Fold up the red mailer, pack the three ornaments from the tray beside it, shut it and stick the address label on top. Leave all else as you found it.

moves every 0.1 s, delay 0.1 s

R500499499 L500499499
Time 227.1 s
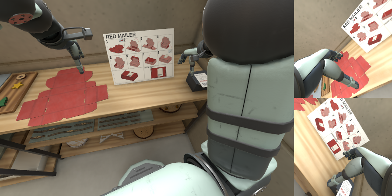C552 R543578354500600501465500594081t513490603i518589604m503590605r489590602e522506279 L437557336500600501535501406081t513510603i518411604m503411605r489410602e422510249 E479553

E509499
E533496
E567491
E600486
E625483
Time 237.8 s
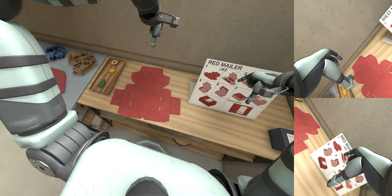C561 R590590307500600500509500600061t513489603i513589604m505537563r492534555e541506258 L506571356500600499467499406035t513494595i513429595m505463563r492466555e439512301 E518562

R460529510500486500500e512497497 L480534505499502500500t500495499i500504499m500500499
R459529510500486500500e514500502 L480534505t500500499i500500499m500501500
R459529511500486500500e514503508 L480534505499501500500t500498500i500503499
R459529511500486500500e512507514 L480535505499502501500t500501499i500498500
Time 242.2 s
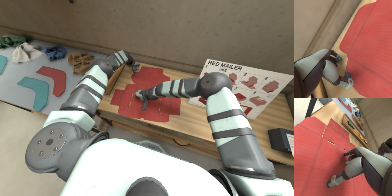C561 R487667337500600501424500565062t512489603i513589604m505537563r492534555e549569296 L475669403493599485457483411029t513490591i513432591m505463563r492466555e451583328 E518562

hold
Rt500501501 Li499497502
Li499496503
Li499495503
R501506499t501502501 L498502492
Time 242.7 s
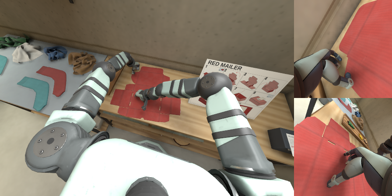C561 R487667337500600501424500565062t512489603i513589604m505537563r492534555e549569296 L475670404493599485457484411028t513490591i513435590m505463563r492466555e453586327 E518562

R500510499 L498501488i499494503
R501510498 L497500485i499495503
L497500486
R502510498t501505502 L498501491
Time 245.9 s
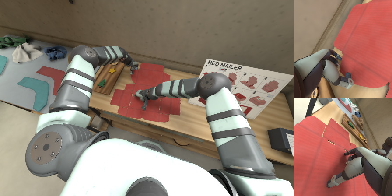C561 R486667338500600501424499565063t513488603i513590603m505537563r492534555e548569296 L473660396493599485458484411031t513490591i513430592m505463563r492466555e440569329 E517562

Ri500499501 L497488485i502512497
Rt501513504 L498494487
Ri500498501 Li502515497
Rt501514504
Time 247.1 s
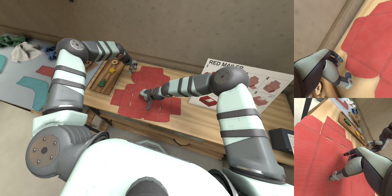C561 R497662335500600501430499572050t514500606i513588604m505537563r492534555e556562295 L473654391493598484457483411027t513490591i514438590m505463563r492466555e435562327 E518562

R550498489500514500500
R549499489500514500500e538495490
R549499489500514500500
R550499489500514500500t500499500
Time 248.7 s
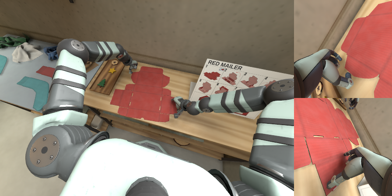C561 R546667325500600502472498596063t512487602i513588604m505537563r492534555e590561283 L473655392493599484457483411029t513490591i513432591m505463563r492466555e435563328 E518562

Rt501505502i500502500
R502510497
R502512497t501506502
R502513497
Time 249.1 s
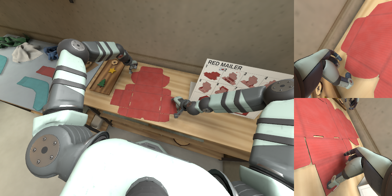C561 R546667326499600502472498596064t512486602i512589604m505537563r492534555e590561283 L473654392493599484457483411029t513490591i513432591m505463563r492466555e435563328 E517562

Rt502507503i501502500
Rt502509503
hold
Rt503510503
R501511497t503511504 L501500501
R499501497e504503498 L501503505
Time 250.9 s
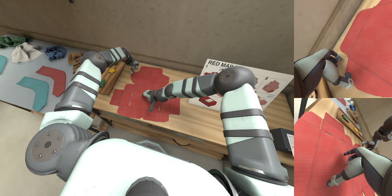C561 R496663334500600500431500572061t513490603i513589603m505537563r492534555e557562295 L474665400493598484458482411029t513490591i513432591m505463563r492466555e446576328 E517562

R483512503500495500500 L501507497
R494516501 L501507497
R499517499 L501506498
R501512499501500500500 L500504497
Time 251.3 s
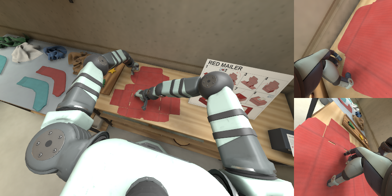C561 R486667336500600499424500565062t513489603i513590603m505537563r492534555e549568295 L474668400493598484458482411029t513490591i513432591m505463563r492466555e447579328 E518562

hold
L499502500i500499501
R503511498t500504501
hold
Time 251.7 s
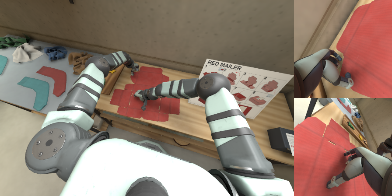C560 R486667338499600501424498565064t512487602i513589603m505537563r492534555e548570297 L474669401493598484458483411029t513490591i513433591m505463563r492466555e448581329 E518562

Li499498501
Rt500505502 L500502500500500501500
Rt500506502i500498500 Li499497501
Rt501506502i501497501
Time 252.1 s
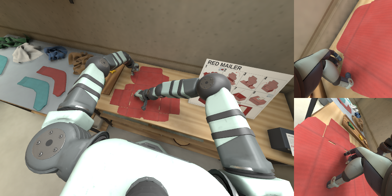C560 R486667338499600501424499565063t512487602i513589603m505537563r492534555e549570297 L474669401492599485458483411029t513490591i513434591m505463563r492466555e448581329 E517562

Rt501507502i501496501 L499501499i499496502
Ri501494502 Li499495502
Rt501508502i501492502 L498501497
Ri501490503 L496501493
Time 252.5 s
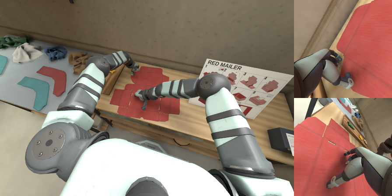C560 R486667338499600501424498565064t512487602i513589603m505537563r492534555e549570297 L474669401492599485458483411029t513490591i513433591m505463563r492466555e448581329 E517562

Rt501509503i501489503 L495502491i499496501
Rt501510503i501487504 L495501490
Ri500486504 L496496492
Rt500511503i500487503 L498488495i500501501
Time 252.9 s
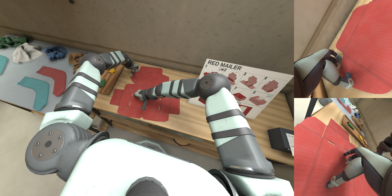C560 R486667338498600502424498565063t513487602i513588604m505537563r492534555e549570297 L473669398492599485458483411031t513490591i512428592m505463563r492466555e444577330 E517562

L499481497i500503500
Rt501512503 L500479496
Rt501511503 L499479493i501505499
L499481489i501506499e487484498
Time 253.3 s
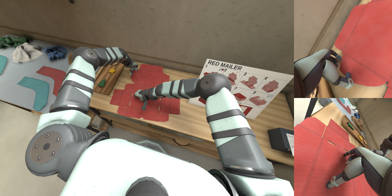C561 R485667338498600502424497565063t513487602i513587604m505537563r492534555e549570296 L472662396492599485458483411032t513490591i512427593m505463563r492466555e440570329 E517562

Rt501510502 L498488486i501508499
Rt500510502 L498496484i502510498
Rt500509502 L499501487i502513498
Rt500508501 L500504490i503517498
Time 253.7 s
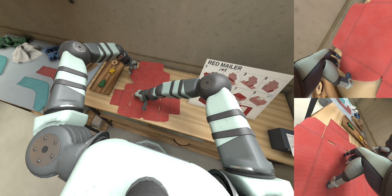C561 R486667338498600501424498565063t513487602i513587604m505537563r492534555e549570296 L471656393493599486459484410035t513490591i511421592m505463563r492466555e434564328 E518562

Rt500507501 Li503520497
L500505492i503522497
Rt499507501 Li504524496
Li504525495
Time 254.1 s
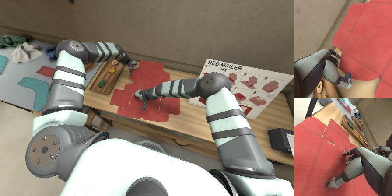C561 R485667337498600501424498565062t513487602i513587604m505537563r492534555e549569296 L471655392493599486459484410035t513490591i511421591m505463563r492466555e434563328 E517562

Li504526495
Li504526494
Li501503500
Li498489504
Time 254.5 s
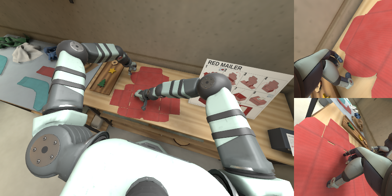C560 R485667338499600501424498565061t513488602i513586605m505537563r492534555e549569297 L471657391492598484458483411023t513490591i515446587m505463563r492466555e434564328 E517562

Li498486505
Li498490502
hold
hold
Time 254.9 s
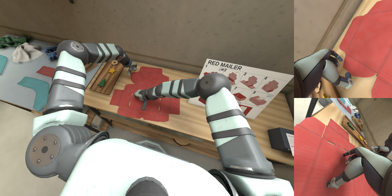C560 R485667338498600501424498565061t513488602i513586605m505537563r492534555e549570297 L471657391492598484458482411029t513490591i513434591m505463563r492466555e434564328 E517562

hold
hold
hold
hold
hold
hold
hold
hold
hold
Ri499488502
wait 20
L502505511
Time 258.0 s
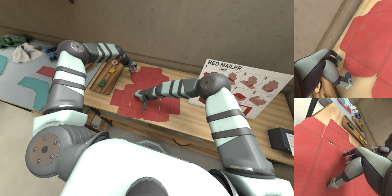C560 R485667338498600501424498564061t512488602i513586604m505537563r492534555e549570297 L471657391492598484458482411030t513490591i513432591m505463563r492466555e434564328 E517562

L504510522
L504515524
L503517520
L502519511
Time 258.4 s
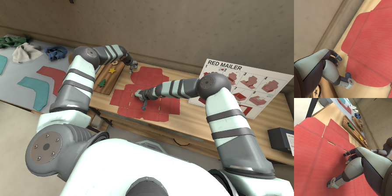C560 R485667338498600501424498564061t512488602i513586604m505537563r492534555e549570297 L472661399492598484458482411030t513490591i513432591m505463563r492466555e441571330 E517562

Ri500488502 L501519504
L500517500500499500500
L499514498
L500508498
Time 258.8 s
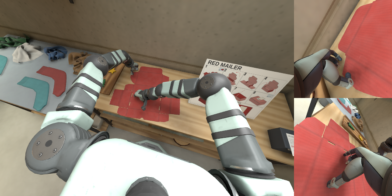C560 R485667338498600501424498565061t512488602i513586604m505537563r492534555e549570297 L472668401492598484459482411030t513490591i513432591m505463563r492466555e447579329 E518562

hold
L500502498i500499501
hold
hold
Li500499502
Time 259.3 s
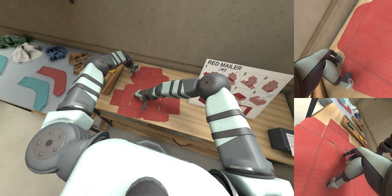C560 R485667338498600501424498565061t512488602i513586604m505537563r492534555e549570297 L472669401492599485459483411029t513490591i513432591m505463563r492466555e447580329 E517562

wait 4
L499503496
L499503493i500498501
L499503491
L498503491i500499501
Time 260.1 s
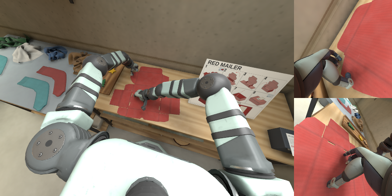C560 R485667338498600501424498565061t513488602i513586604m505537563r492534555e549570297 L472669400493599485459483411030t513490591i513431591m505463563r492466555e446579329 E517562

L498503491
L498504492
L499504494i500501501
hold
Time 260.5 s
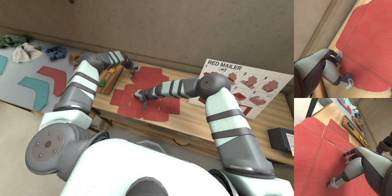C560 R485667338498600501424498565061t513488602i513586604m505537563r492534555e549570297 L472669398493599485459483410031t513490591i513430591m505463563r492466555e443577330 E517562

L499504496i500503501
hold
Li501504501
Li501505501
hold
Li501506500
hold
Li501506500
L499504495i501507500
L498504494
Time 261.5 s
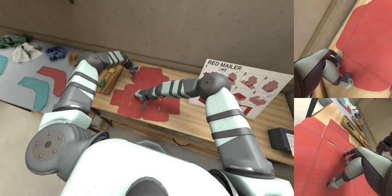C560 R485667338498600501424498565061t513488602i513586604m505537563r492534555e549570297 L472669397493599485459484410031t513490591i513430592m505463563r492466555e442576329 E517562

L498501495495501502500
L499497496490501505500i501508499
L499493496486500507500
L498489497485500507500i502510498
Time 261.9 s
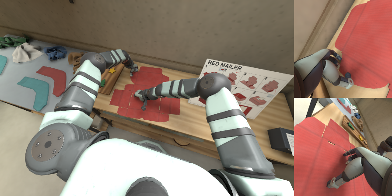C561 R485667337498600501424498565061t513488602i513586604m505537563r492534555e549569296 L472667397489597477459475412031t513490591i512428593m505463563r492466555e445577329 E518562

L498487496485499506500i502511498
Ri499488502 L499485498487499505500i502512497e529533491
L501483494488500505500e514525493
L500482489489501506500e504505498
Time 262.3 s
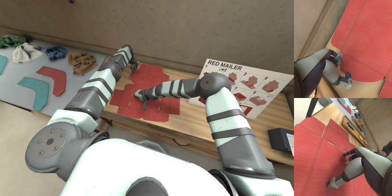C561 R485667337498600501424498565061t513488602i513586604m505537563r492534555e548569296 L471661397482590460463456418030t513490591i513432591m505463563r492466555e459586327 E517562

L499483488492500504500i501508499e501482504
L499486486495500502500e498461507
Ri499489502 L499489485497501501500e498462506
Le499480503
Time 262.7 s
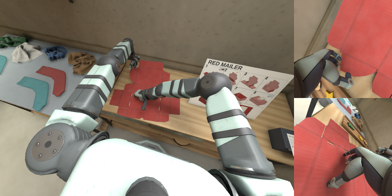C561 R485667337498600501424498564061t513488602i513586604m505537563r492534555e549569296 L471652394478586454465449422030t513490591i513432590m505463563r492466555e460579328 E517562

Li501509500
L500505491
hold
Li501509501
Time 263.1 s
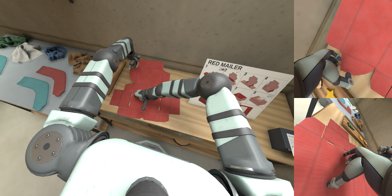C561 R485667337498600501424498564061t513488602i513586604m505537563r492534555e549569296 L471651393478586454465449422030t513490591i513432590m505463563r492466555e459573328 E517562

hold
hold
hold
hold
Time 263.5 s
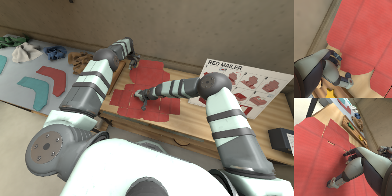C561 R485667337498600501424498564061t513488602i513586604m505537563r492534555e549569296 L471651393478586454465449422030t513490591i513431591m505463563r492466555e459572328 E517562

hold
hold
Ri498489502
Li502510499
hold
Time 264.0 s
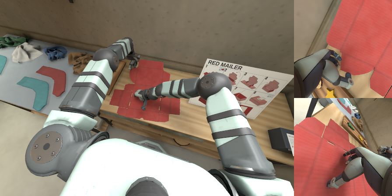C561 R485667337498600501424498564061t513488602i513586604m505537563r492534555e549569296 L471651393478586454465449422030t513490591i513432591m505463563r492466555e459572328 E517562

hold
Ri499489502
hold
Li501508500
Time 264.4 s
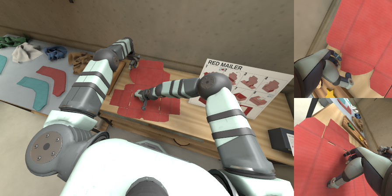C561 R485667337498600501423498564061t512488602i513586604m505537563r492534555e549569296 L471651393478586454465449422029t513490591i513433591m505463563r492466555e459572328 E517562

hold
hold
hold
hold
hold
Li501507500
Ri500489502
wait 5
Li501507500
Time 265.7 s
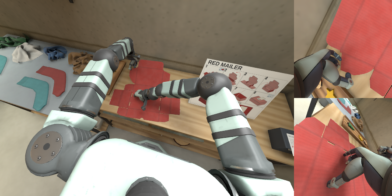C561 R485667337498600501424498564061t513488602i513586604m505537563r492534555e549569296 L471651393478586454465449422029t513490591i513432591m505463563r492466555e459572328 E517562

hold
Li501506500
hold
hold
hold
hold
Ri499489502
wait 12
Li501506501
hold
hold
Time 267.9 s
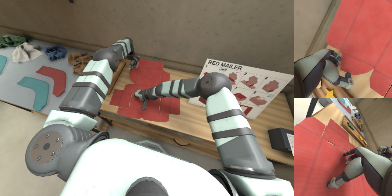C561 R485667337498600501424498564061t513488602i513586604m505537563r492534555e549569296 L471651393478586454465448422030t513490591i513431592m505463563r492466555e459572328 E517562

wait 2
Li502507500
Li502507499
hold
Li502507499
hold
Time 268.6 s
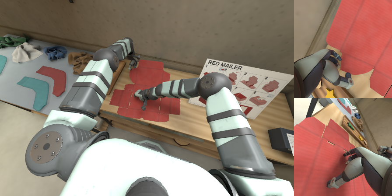C561 R485667337498600501424498564061t513488602i513586604m505537563r492534555e549569296 L471651393478586454465448422030t513490591i513432591m505463563r492466555e459572328 E517562

hold
Rt499506501
hold
hold
hold
Li501506501
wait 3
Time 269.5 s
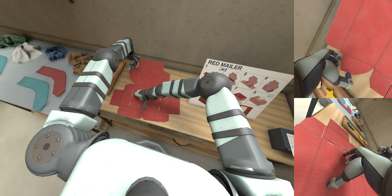C561 R485667337498600501424498564061t513488602i513586604m505537563r492534555e549569296 L471651393478586454465448422030t513490591i513431591m505463563r492466555e459572329 E517562

hold
hold
hold
Li502507500
hold
hold
Li502508500
hold
hold
L500504493
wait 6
L499501492496501501500
L499498491494500502500
L499497490492500503500
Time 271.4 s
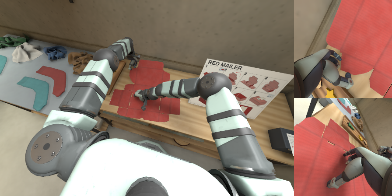C561 R485667337498600501424498564061t513488602i513586604m505537563r492534555e549569296 L471651393477585453465448422030t513490591i513432591m505463563r492466555e460573328 E518562

L499496490492500503500
Ri498489502 L499496490492501503500i501506500
L499497490493501502500
L499499491
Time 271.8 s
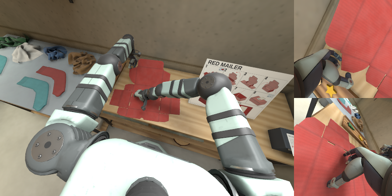C561 R485667337498600501424498564061t513488602i513586604m505537563r492534555e549569296 L471647391475580446467440427028t513490591i513434591m505463563r492466555e461579328 E517562

L499501493497500501500i501502500
hold
Li500499500
Ri500489503 L500500498i500498500
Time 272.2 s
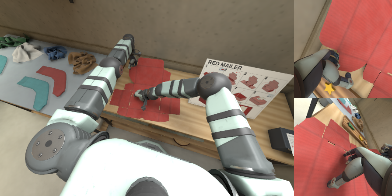C560 R485667338498600501423498564061t512488602i512586604m505537563r492534555e549569297 L470647390473578443468437430027t513490591i514436591m505463563r492466555e462581328 E517562

hold
Li500498500
Ri500489502 Li499499500
Rt500506501 Li499499500
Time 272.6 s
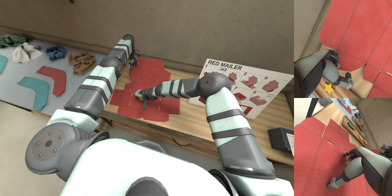C561 R485667338499600501424498564060t512488602i512586605m505537563r492534555e549569297 L470647389473577443468437430029t513490591i514433591m505463563r492466555e462580328 E517562

hold
hold
L500500499
hold
hold
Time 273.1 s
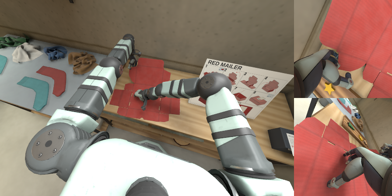C561 R485667338498600501424498565061t512488602i513586605m505537563r492534555e549569297 L470647389473577443468437430030t513490591i513431591m505463563r492466555e462580328 E517562

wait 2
R506501498
R510490498499502498500 Li500502500
R522487495499506499500t500502501
R536487491500510500500t500497501
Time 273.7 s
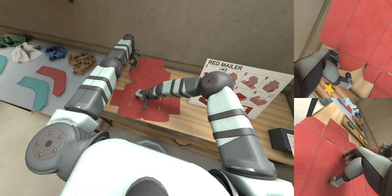C561 R487665336500600500424500565052t512493603i512579606m505537563r492534555e550567295 L470647389473577442468436430030t513490591i513431591m505463563r492466555e462580327 E518562

R546493489501512500500t500496500i500499500
R549496489501513500500i500505499e537492494
R550499490500514500500i500512498
R550499490500514500500i500512497
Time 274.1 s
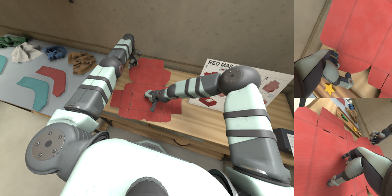C561 R504662333500600501436499577054t512490603i512576607m505537563r492534555e563560294 L471647389473577442468437430029t513490591i513433592m505463563r492466555e462580327 E517562

R550499490500514500500i500509498 Li500500499
R549498489500514500500
R549498489500514500500 Li500499500
R548499490500513500500e533498483
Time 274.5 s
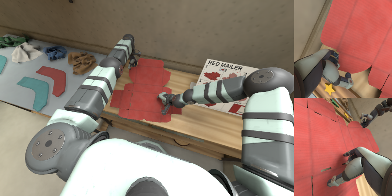C561 R525662328500600501453499588060t512490603i512587604m505537563r492534555e577557288 L470647389473577442468436430029t513490591i513433591m505463563r492466555e462581326 E518562

R543502491500511500500
R534505493500509500500
R520509496500506500500
R508514497500503500500
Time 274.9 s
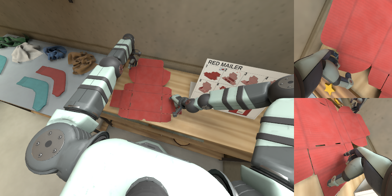C561 R543662325500600501468499595060t512490603i512588604m505537563r492534555e589556282 L470647389473577442468437430030t513490591i513432591m505463563r492466555e461580327 E517562

R502516499
R500516499
R500510499
Rt501502501i501502499
